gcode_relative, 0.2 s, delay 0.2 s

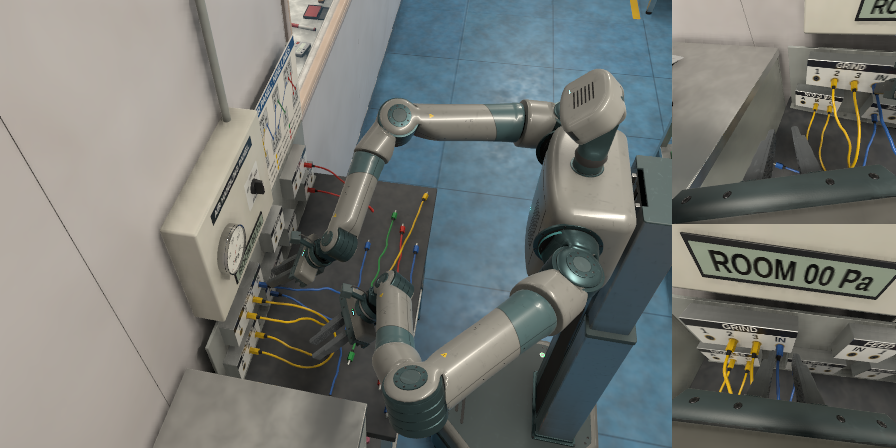R 756 165 221, 71 0 -71, -1 -100 -1, 29. L 590 352 232, 65 29 -71, 41 -91 0, 30. Base. Camera 325 1038 1515, 18 -63 -75, -97 -23 -4

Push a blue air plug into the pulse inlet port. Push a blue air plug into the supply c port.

T1 G91 G1 X-7.4 Y-36.1 Z-2.4 A-0.2 B-0.2 C-8.2 S29.5
T2 G91 G1 X1.6 Y8.8 Z-3.7 A-0.1 B0.1 C8.2 S29.5
